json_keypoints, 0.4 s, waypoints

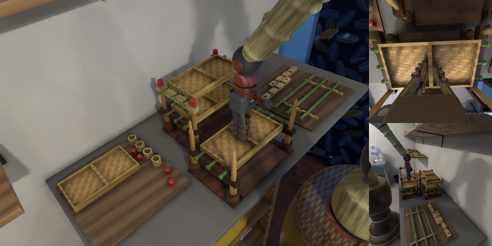R 437 -27 149, 1 0 -100, 0 -100 0, 20. Base. Camera 25 516 811, 60 -44 -67, -66 -74 -10
{"arm": {"points": [436.5, -27.1, 269.4, 437.4, -7.3, 149.4, 437.3, -47.6, 149.5]}, "base": [0.0, 0.0, 0.000]}

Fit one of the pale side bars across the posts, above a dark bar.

{"arm": {"points": [436.1, -34.6, 308.4, 437.5, -12.4, 188.3, 436.1, -57.8, 188.5]}}
